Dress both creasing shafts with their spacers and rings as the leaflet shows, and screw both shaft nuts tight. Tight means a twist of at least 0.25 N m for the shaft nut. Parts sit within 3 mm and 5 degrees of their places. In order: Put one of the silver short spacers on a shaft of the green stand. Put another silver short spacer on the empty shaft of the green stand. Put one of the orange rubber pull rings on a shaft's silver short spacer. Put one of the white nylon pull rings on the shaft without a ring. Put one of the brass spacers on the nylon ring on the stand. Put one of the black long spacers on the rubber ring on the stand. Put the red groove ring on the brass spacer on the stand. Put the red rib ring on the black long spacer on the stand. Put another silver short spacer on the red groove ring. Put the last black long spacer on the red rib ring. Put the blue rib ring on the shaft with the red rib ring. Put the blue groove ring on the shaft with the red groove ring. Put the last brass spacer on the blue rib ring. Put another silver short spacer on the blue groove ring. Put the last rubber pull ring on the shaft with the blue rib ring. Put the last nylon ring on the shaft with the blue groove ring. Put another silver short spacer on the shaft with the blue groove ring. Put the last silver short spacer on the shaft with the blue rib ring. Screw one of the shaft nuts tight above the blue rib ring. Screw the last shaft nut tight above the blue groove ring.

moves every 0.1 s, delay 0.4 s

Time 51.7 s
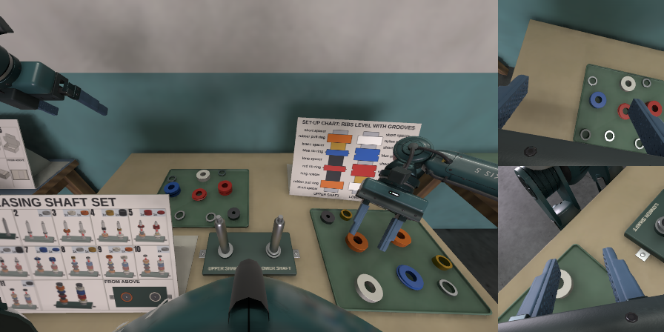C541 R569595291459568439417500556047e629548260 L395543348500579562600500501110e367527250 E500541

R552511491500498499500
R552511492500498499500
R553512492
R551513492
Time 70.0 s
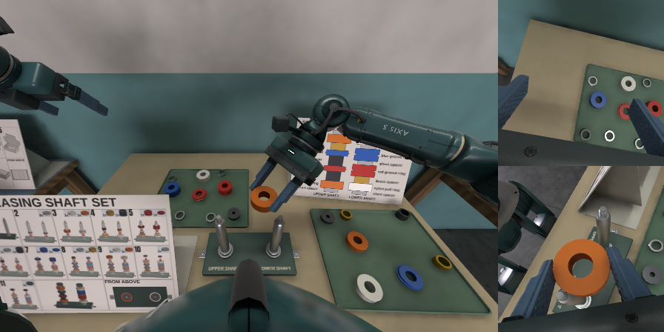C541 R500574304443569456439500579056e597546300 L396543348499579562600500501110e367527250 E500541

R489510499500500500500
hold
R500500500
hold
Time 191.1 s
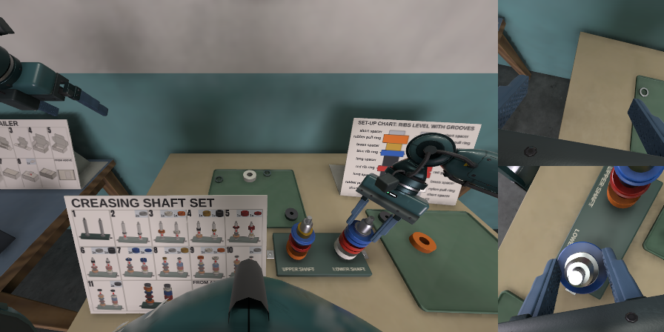C541 R566597301468591473435500576048e630546257 L395543348499579561600500501110e367527250 E500541

R507457503
R519467507499502501522
R535488512499505502500
R547505514498508502500
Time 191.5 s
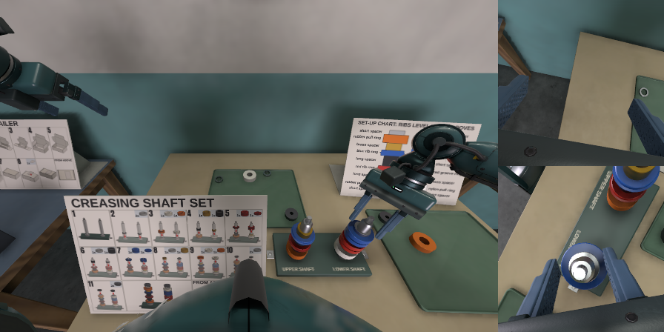C541 R566588301468591473435500576048e631544257 L395543348499579562600500501110e367527250 E500541

R551513513498509502500
R549516512498509502500
R550518509499508502500
R549521505499505501500
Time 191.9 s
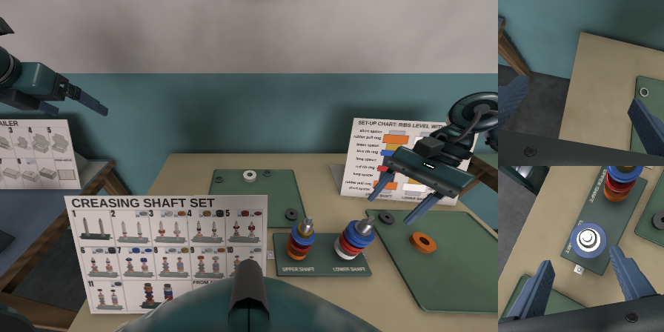C541 R580581305464590474441500581069e632542252 L395543348500579562600500501110e367527250 E500541

R549524500
R547527496501497498500
R546531493502492497500
R543533494502489496500
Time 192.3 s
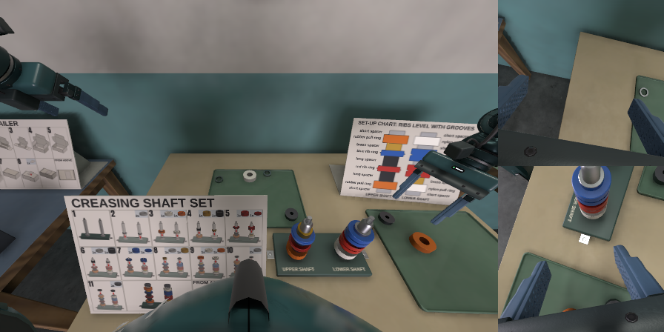C541 R601588309458587476450500587070e633542248 L395543348500579562600500501110e367527250 E500541

R539535497502489496500
R529535500502491497500
R517532501502495498500
R508523501501497498500
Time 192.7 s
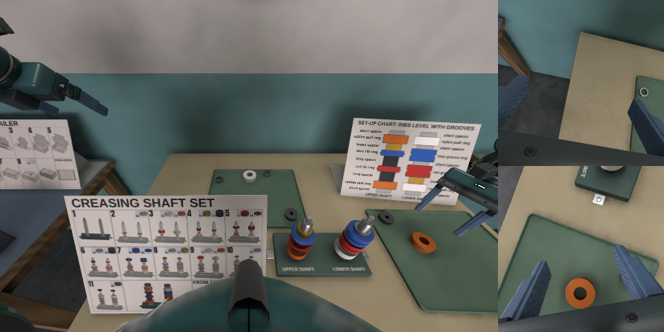C541 R621601308463589474442500582070e633544248 L395543348500579562600500501110e367527250 E500541

R503511500
hold
hold
hold
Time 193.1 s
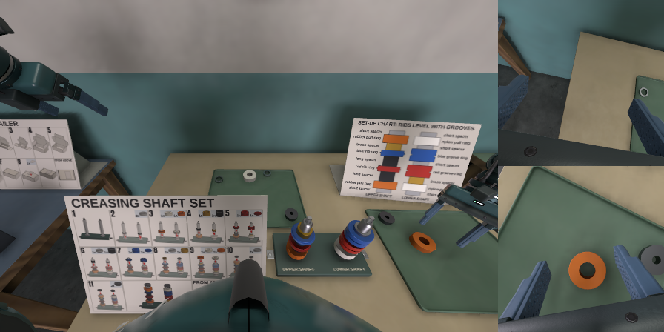C541 R630614308467590473435500576070e632547251 L395543348499579562600500501110e367527250 E500541

hold
R502513503
R503526505e497506514
R503532505
R502528503
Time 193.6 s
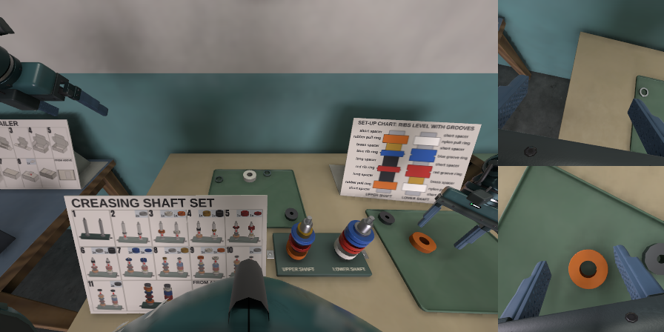C541 R630615308468591473435500576070e632547251 L395543348499579562600500501110e367527250 E500541

R501524500
R501517500
R500510501
R500505500
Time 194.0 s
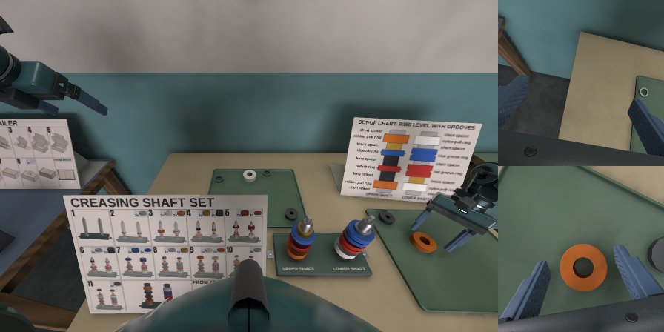C541 R631626309468591472435500576070e630550257 L396542348499579561600500501110e367527250 E500541

hold
R500500500
R500500500500500500476
hold
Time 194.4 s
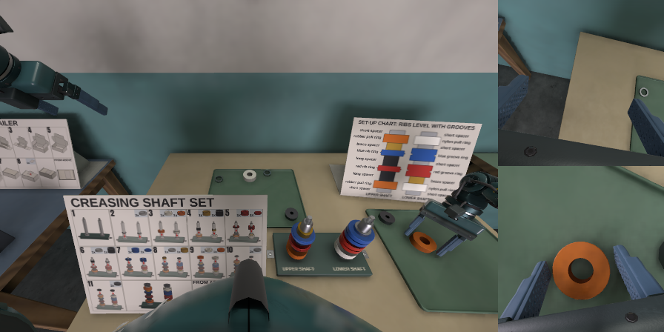C541 R631632309468591473435500576070e629552258 L396542348499579562600500501110e367527250 E500541

hold
hold
R500498501
R500491500
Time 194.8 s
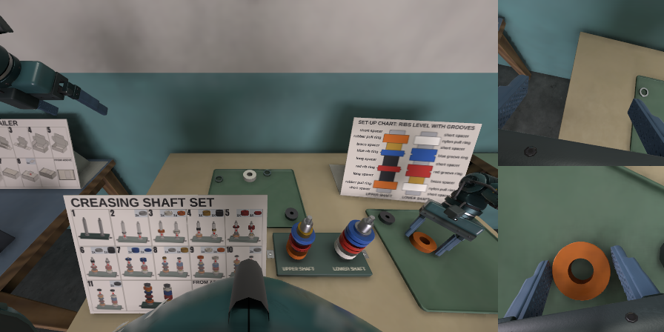C541 R631632309468591473435500576057e629552258 L395542348499579562600500501110e367527250 E500541

R500482500
R499473499
R498469498
R497470498
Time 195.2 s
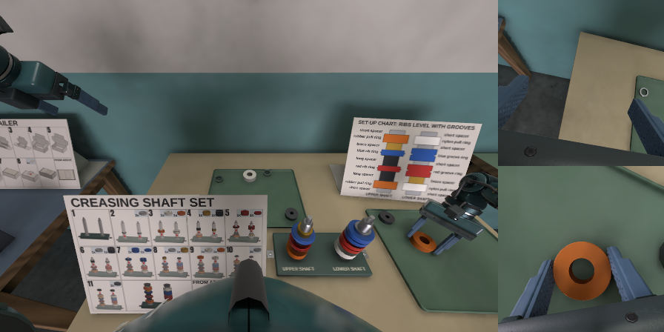C541 R631630309468591472435500576057e629551258 L395542348499579561600500501110e367527250 E500541

R497475498
R498485499
hold
hold
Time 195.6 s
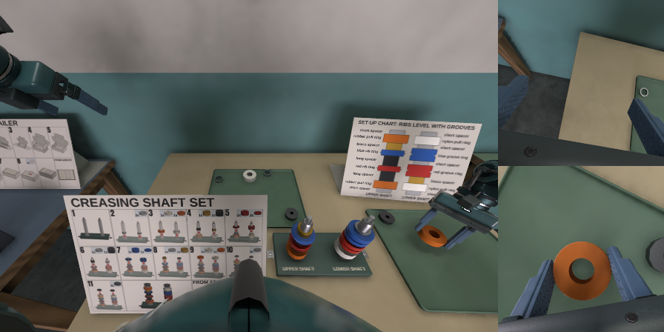C541 R630618309468591473435500576057e631547253 L395542348499579562600500501110e367527250 E500541

hold
R490488499
R479476499
R469469499500502501500
R462467500499503501500
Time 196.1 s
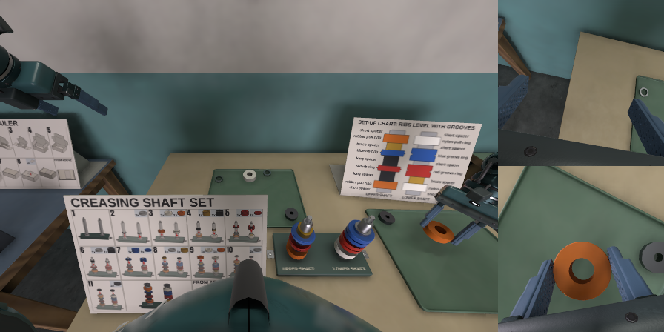C541 R630614309468591473435500576057e632546252 L395542348499579562600500501110e367527250 E500541

R458467501499504501500
R456468501499505502500
R455470501499506502500
R454471503500507501500
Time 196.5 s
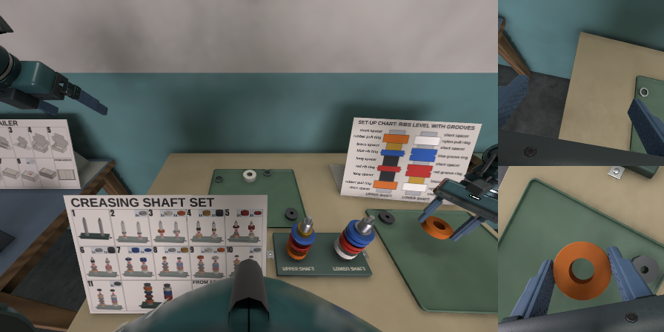C541 R620604308467591473436500577057e633543248 L395542348499579562600500501110e367527250 E500541

R453473504500507501500
R452474504499507501500
R452475504499507501500
R452477504500507501500e497496518
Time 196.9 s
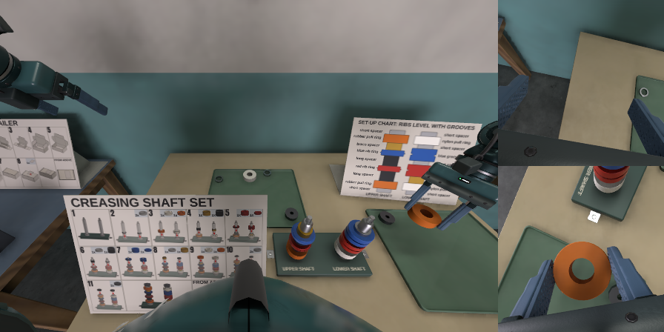C541 R601590308465590475443500582057e633542248 L395542348499579562600500501110e367527250 E500541

R450479503500507501500
R449481502500507500500
R449485499500507500500
R448489497500506500500
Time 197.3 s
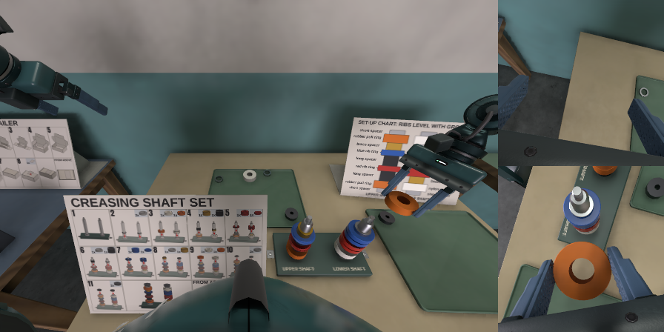C541 R580579310462590479452500587057e631541255 L395542348499579561600500501110e367527250 E500541

R448493493500505500500
R449498489500504500500
R452505486e488499524
R458512485500501500500
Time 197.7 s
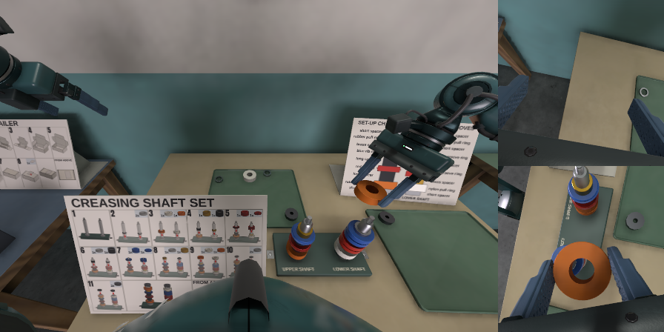C541 R558572309460590483461500592057e627541266 L395543348499579561600500501110e367527250 E500541

R469518488
R481520491
R492513495
hold
